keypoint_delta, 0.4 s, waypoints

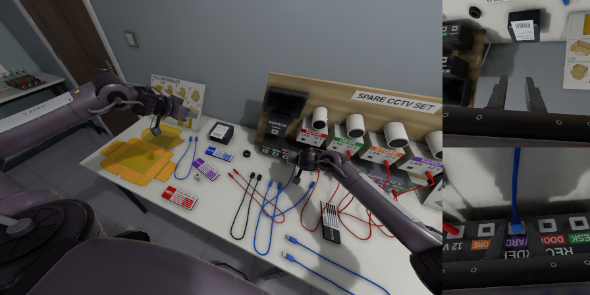R 372 580 458, 27 77 58, -91 1 41, 28. L -120 345 517, 50 62 61, -78 0 63, 25. Base. Head 24 46. Camera 658, 0 72 69, 100 0 0

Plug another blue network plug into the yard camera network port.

R498486451517500481525500494 L500500500
